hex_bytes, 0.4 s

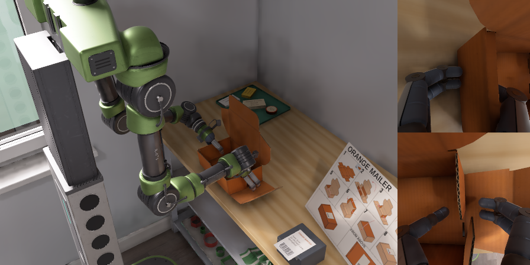R 123 1254 1322, 31 93 19, 53 -1 -85, 49, tips 0 -33 129, 12 32 131, -12 33 130. L 27 1281 1536, 56 81 -17, 31 -39 -87, 9, tips 0 15 128, 12 -11 129, -12 -11 129. Base. Camera 1296, -4 60 80, 100 6 0

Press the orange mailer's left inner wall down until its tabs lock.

75D6FB79580E77C8059E4800800800800800800800800800800800800800800800FFF800800800800800800800800800800800800
